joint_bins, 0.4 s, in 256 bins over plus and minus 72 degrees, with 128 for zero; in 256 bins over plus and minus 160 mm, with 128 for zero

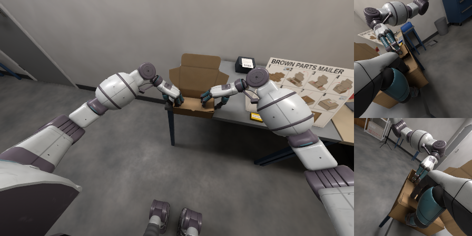R joints 65 36 -40 99 90 -76 -53, 661 -70 849, -1 20 -98, -5 98 20, 47, tips 22 24 153, 30 91 154, 6 92 155. L joints 60 42 -38 100 91 -74 -58, 649 138 805, 0 -16 -99, 1 99 -16, 3, tips 23 -47 152, 29 -72 154, 7 -71 152. Torso joints 439. Base. Camera 201 16 1381, 53 13 -84, 23 -97 0

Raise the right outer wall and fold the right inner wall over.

134 128 120 129 119 125 136 69 128 129 128 128 128 128 128 128 128 128 128 128 128 128 128 128 0 128 128 128 128 128 128 128 128 128 128 128 128 128
